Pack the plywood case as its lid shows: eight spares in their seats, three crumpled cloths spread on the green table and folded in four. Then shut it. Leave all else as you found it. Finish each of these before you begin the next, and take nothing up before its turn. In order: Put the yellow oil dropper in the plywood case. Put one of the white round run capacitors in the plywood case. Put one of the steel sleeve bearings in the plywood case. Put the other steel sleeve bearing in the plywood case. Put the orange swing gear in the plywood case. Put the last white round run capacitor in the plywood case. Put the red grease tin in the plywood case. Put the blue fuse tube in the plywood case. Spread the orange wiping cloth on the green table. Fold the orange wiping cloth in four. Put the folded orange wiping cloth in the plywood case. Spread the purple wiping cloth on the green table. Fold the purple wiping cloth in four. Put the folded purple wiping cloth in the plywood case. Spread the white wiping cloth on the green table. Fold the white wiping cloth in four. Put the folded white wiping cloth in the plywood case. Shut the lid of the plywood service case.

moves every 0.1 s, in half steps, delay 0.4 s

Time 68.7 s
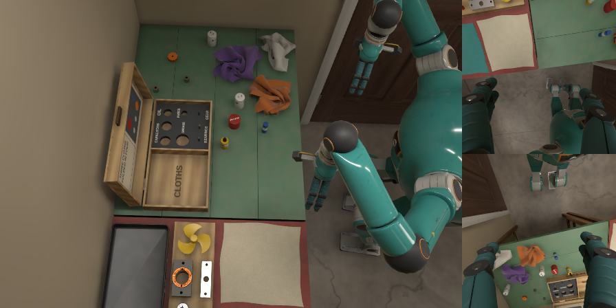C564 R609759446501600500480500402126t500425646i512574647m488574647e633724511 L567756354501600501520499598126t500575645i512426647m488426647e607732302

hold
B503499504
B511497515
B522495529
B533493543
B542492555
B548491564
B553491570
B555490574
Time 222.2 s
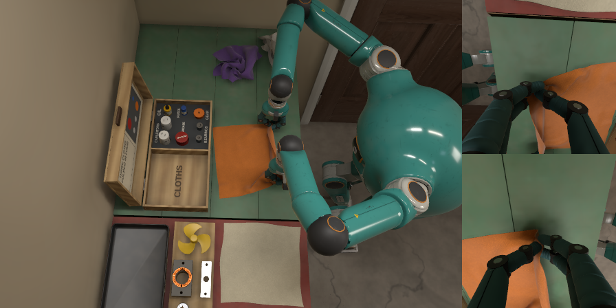C564 R551832439499600500600501499000t500495641i512506645m488505644e568760511 L554825382499600500400499502000t500502642i512500643m488493645e566741313

R509504504 L532520496
R507504505 L523514494
L515510496
hold
hold
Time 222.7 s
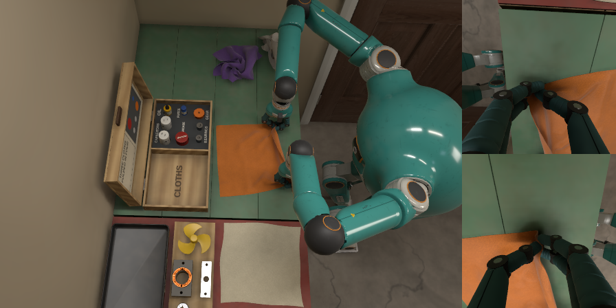C564 R555833439499600500600501499000t500495641i512506645m488505644e568760511 L562832382499600500400499502000t500502642i512500643m488493645e565742315

hold
R502500501t500520487i500482490m500484491 Lt500480487i500512493m500521489
Rt500506496i500494496m500496497 L504500498t500494496i500500499m500508496
R502500501t500490503i500509501m500510502 Lt500512502i500485503m500493500
Rt500484504i500514502m500515503 Lt500519504i500481504m500487501
Rt500482505i500515503m500515503 Lt500521504m500486501
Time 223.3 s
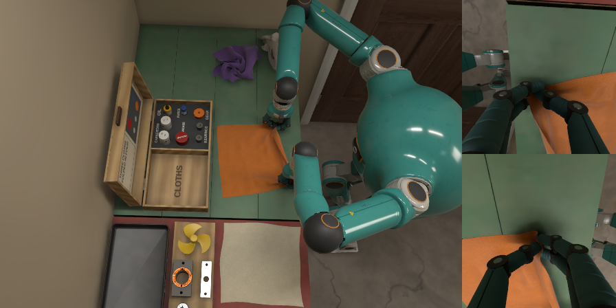C564 R555834439500600500600500499000t500495641i512506645m488505644e568761511 L564833382499600500400499502000t500502642i512500643m488493645e564742315

Rt500489502i500509501m500509501 Lt500512502m500491501
Rt500496500i500503500m500503500 Lt500504500m500497500
Lt500499500
Rt500501500m500499500
hold
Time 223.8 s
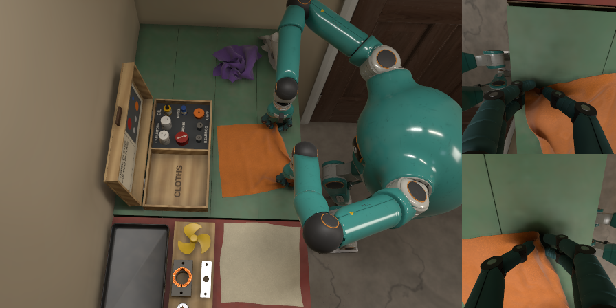C564 R555834439500600500600500498022t500480646i512519647m488519647e568761511 L565833382500600500400500502022t500520645i512482647m488481647e564742315

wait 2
R500490500t500499500m500501500 L500492500t500501500i500499500
R500480500t500498500i500502500m500502500 L499482502t500502500i500498500m500498500
R500470503e508480503 L498472499
R503466507e511476505 L498466496
R506464509 L500464493
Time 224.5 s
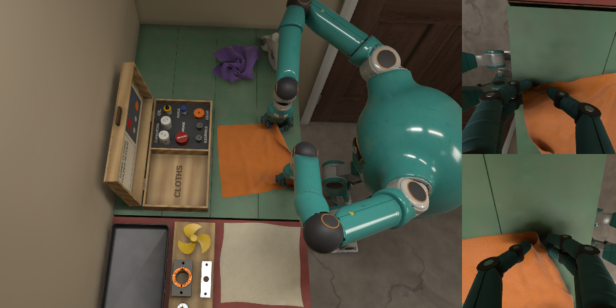C564 R556833439500600500600500498024t500479645i512520646m488520646e568760511 L565833382500600500400500502024t500521645i512480647m488480646e565742315

R506466512 L502466490
R508466516 L506468485
R508466516 L507468483
R510468514 L507468483
R510470514 L506468485
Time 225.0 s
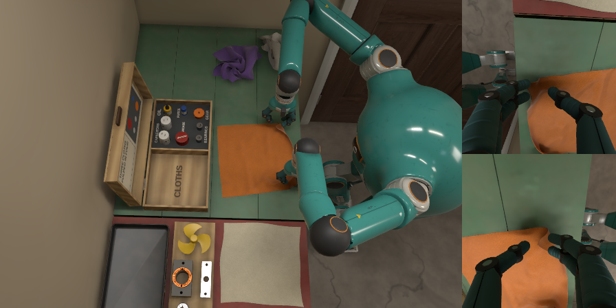C564 R557824441499600500600501498028t500477645i512522646m488522647e572755513 L565824381500600500400500502028t500523645i512478647m488478646e568738312

R508474513 L504474488
R506480509 L504482491
L501490496
R500498503
hold
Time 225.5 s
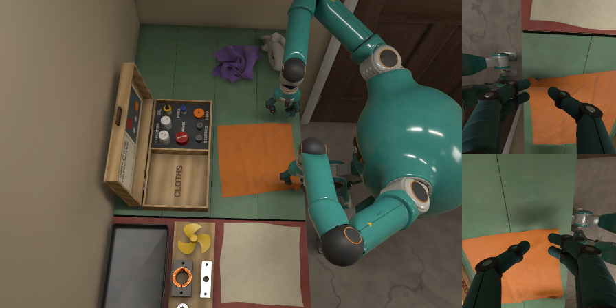C564 R559816445499600500600501498028t500477645i512522646m488522647e576752517 L566816377500600500400500502028t500523645i512478647m488478646e574736306

R500500500
R501502498t500501500 L502502501m500501500
R505510493500498500500i500499500 L501510506500496500500
R510520490i500501500 L502522511500494500500t500499500i500501500e489498519
R515530486500494500500t500504499i500498499m500497499 L502532518500490500500m500501500
R519536484500492500500t500501500i500498500m500498500e485510487 L503538524500488500500m500499500
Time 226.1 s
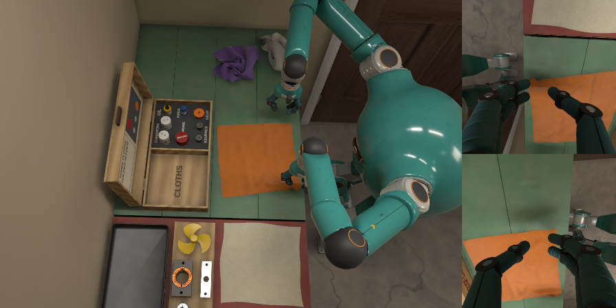C564 R559815446500600500600500498028t500477645i512522646m488522647e577752518 L567815376500600500400500502028t500523645i512478647m488478646e574736305

R520538482500494497500t500504499i500497500m500497500e485506487 L503542524500488500500t500496499i500504499m500503499
R519540484500494497500t500509497i500493498m500493498e483512486 L502544521500488500500t500499500i500501500m500499500
R512544489500496500500t500499500i500500501m500500501 L502544514t500496499i500504499m500503499
R506546495i500501501m500502501 L501544508t500501500i500499500m500500501
R502538497 L500538503
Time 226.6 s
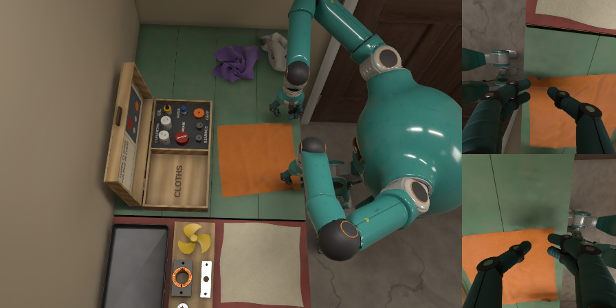C564 R563822442500600500600500503024t500479645i512521646m488520646e573754515 L567822380500600500400500494026t500522645i512479647m488479646e569737312

R501526498 L500528500t500502501
R500514500 L500514500
hold
L500500500
hold
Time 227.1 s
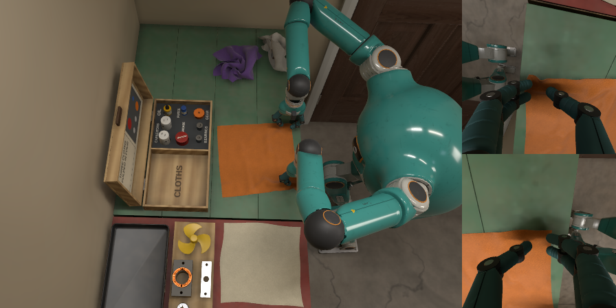C564 R565832440500600500600500505023t500479645i512519647m488520647e570759513 L567833383500600500401500490023t500521645i512481646m488480647e564742317

hold
R500502500 L500502500
L500504500
R500504500 L500504500
R500506500 L500504500
R500506500 L500504500
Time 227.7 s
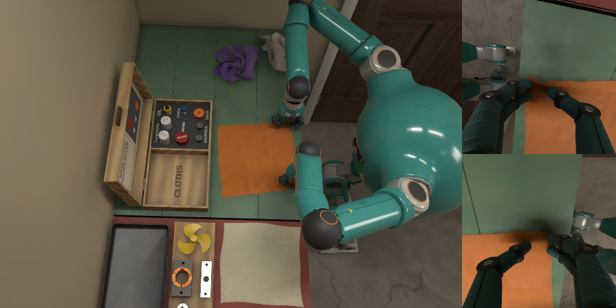C564 R565834440500600500600500505024t500479645i512520647m488520647e570759513 L567834383500600500401500490024t500521646i512480646m488479647e564742317

R500506500 L500506500
hold
R500506500
hold
Rt500502500i500499500m500499500 Lt500499500
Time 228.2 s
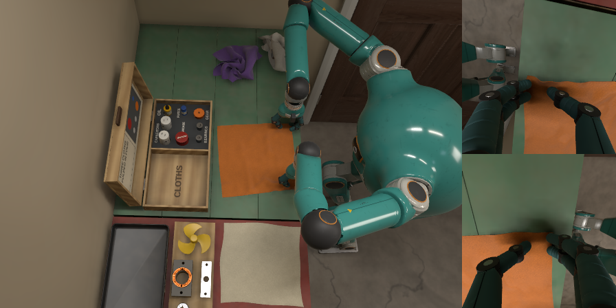C564 R565835440500600500600500505023t500479645i512519647m488520647e570760513 L567835383500600500401500490024t500521646i512480646m488480646e563743317

R500504500t500506499i500495499m500495499 Lt500493498i500504499m500504499
Rt500513496i500490497m500489497 Lt500488496i500508498m500509498
Rt500517493i500486495m500486495 L500502500500498500500t500485494i500511496m500512496
Rt500511496i500491497m500491497 L500502500t500491497i500508498m500508498
R500502500t500502500i500497500m500497500 L500502500t500498500i500503500m500503500
R500504500t500496503i500501502m500502502 L500502500t500503502i500499501m500499501
R500504500t500495503i500502502m500503502 L500504500t500504503i500498502m500498502
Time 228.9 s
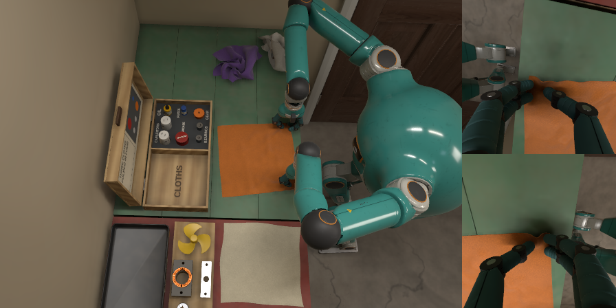C564 R565835440500600500600500505003t500490642i512511644m488511644e570760513 L567836383500600500401500489007t500511642i512487644m488487645e563743317

R500506500m500503502 L500504500
Rt500496502i500503502 L500504500t500503502i500497502m500497502
Rt500496502m500503502
R499504502t500495502i500504502m500505502 Lt500504502i500496502m500496502
Rt500493503i500507503m500507503 Lt500506502i500495502m500494502
Rt500492502i500508502m500508502 Lt500507502i500493502m500493502
